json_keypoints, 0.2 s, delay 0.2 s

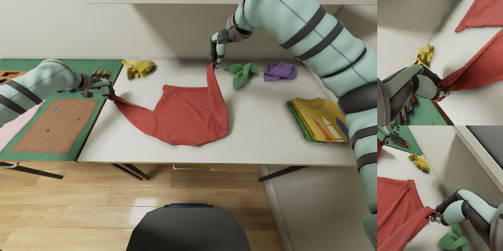R 624 -88 977, -1 0 -100, 92 40 -1, 0, tips 13 29 106, 18 42 106, 3 41 106. L 635 350 809, 0 0 -100, -92 39 0, 0, tips 14 -30 105, 18 -43 106, 3 -38 105. Base. Head 0 41. Camera 220 1 1223, 53 0 -85, 0 -100 0
{"right": {"points": [624.6, -88.1, 1097.1, 614.5, -92.2, 977.2, 633.0, -84.2, 977.0], "thumb": [13.3, 29.1, 105.5], "index": [18.0, 42.3, 105.5], "middle": [2.9, 41.4, 106.0]}, "left": {"points": [635.0, 349.0, 928.6, 626.2, 353.5, 808.6, 644.6, 345.7, 808.6], "thumb": [13.9, -30.3, 105.3], "index": [18.3, -43.1, 105.7], "middle": [3.5, -37.7, 105.1]}, "base": [0.0, 0.0, 0.000], "head": [0.001, 0.722]}

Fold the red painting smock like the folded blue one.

{"right": {"points": [623.4, -29.2, 1092.0, 613.7, -32.8, 972.1, 632.1, -24.9, 972.0], "thumb": [19.9, 74.4, 76.0], "index": [14.1, 13.8, 87.6], "middle": [5.3, 25.0, 95.7]}, "left": {"thumb": [19.8, -73.9, 76.7], "index": [14.3, -15.0, 87.8], "middle": [5.5, -23.7, 95.7]}, "base": [0.1, 0.1, 0.000], "head": [0.000, 0.722]}
